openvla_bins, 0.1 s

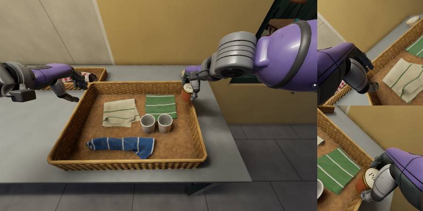R 115 -54 462, -1 63 78, -23 -76 61, 51, tips 14 14 124, 22 80 125, 4 80 126, -12 74 122. L -261 -43 398, 5 46 89, -21 87 -44, 34, tips 15 -23 124, 21 -71 126, 4 -71 126, -12 -72 122. Base. Head 0 49. Camera 464, 0 -66 -75

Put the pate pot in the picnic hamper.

124 136 123 127 127 126 96 128 128 128 128 128 128 128 128 128 128 128 128 128 128 128 128 128 128 89 128 128 128 128 128 128 128 128 128 128 128 128 128 128 128 128 128
